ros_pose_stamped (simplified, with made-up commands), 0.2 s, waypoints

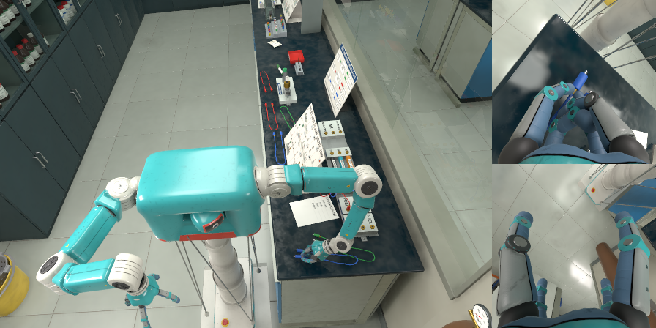R 401 -120 1290, 0 0 -100, 0 100 0, 126, tips 0 -73 123, 72 0 123, 0 72 123, -72 0 123. L 100 387 887, -8 -71 -70, -8 -70 71, 0, tips 0 -17 96, 8 0 124, 0 16 69, -7 0 126. Base. Camera 731 227 2226, -67 -5 -74, 3 100 -8
right_pose: {position: {x: 0.4008, y: -0.1199, z: 1.2898}, orientation: {x: 0.000, y: -1.000, z: 0.000, w: 0.001}}
right_gripper: {position: 0.1261}
right_thumb: {thumb_x: 0.0000, thumb_y: -0.0726, thumb_z: 0.1232}
right_index: {index_x: 0.0724, index_y: 0.0000, index_z: 0.1233}
right_middle: {middle_x: 0.0000, middle_y: 0.0724, middle_z: 0.1233}
right_ring: {ring_x: -0.0724, ring_y: 0.0000, ring_z: 0.1233}
left_pose: {position: {x: 0.0998, y: 0.3867, z: 0.8875}, orientation: {x: 0.920, y: -0.054, z: -0.023, w: 0.387}}
left_gripper: {position: 0.0000}
left_thumb: {thumb_x: 0.0000, thumb_y: -0.0168, thumb_z: 0.0962}
left_index: {index_x: 0.0082, index_y: 0.0000, index_z: 0.1241}
left_middle: {middle_x: 0.0000, middle_y: 0.0165, middle_z: 0.0694}
left_ring: {ring_x: -0.0066, ring_y: 0.0000, ring_z: 0.1257}
base: {forward: 0.0000, left: 0.0000, turn_left: 0.000}

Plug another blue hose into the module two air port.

right_pose: {position: {x: 0.4007, y: -0.1201, z: 1.2898}, orientation: {x: 0.000, y: -1.000, z: 0.000, w: 0.001}}
right_thumb: {thumb_x: 0.0000, thumb_y: -0.0725, thumb_z: 0.1232}
left_pose: {position: {x: 0.1003, y: 0.3867, z: 0.8784}, orientation: {x: 0.921, y: -0.053, z: -0.022, w: 0.386}}
left_thumb: {thumb_x: 0.0000, thumb_y: -0.0233, thumb_z: 0.0852}
left_index: {index_x: -0.0056, index_y: 0.0000, index_z: 0.1159}
left_middle: {middle_x: 0.0000, middle_y: 0.0175, middle_z: 0.0788}
left_ring: {ring_x: 0.0052, ring_y: 0.0000, ring_z: 0.1197}
base: {forward: -0.0001, left: 0.0000, turn_left: 0.000}
